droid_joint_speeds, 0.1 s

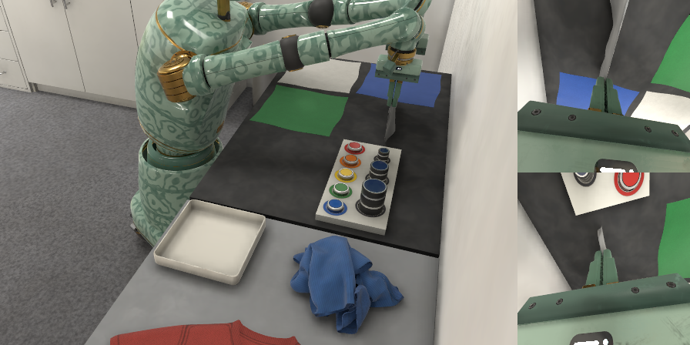R joints 131 -13 -106 6 -117 132 -119, 725 -84 905, 0 -1 -100, -100 0 0, 2. L joints 127 -8 -60 14 119 -140 -16, 729 96 908, 0 1 -100, -100 1 0, 2. Torso joints 81. Base. Camera 769 -1296 1553, -27 75 -61, 94 33 0

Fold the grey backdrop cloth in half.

[-0.02, -0.05, 0.35, -0.08, -0.39, 0.06, -0.05, 1.00, 0.00, 0.00, 0.00, -0.01, 0.00, 0.00, 0.00, 1.00, 0.000, 0.000, 0.000, 0.00]
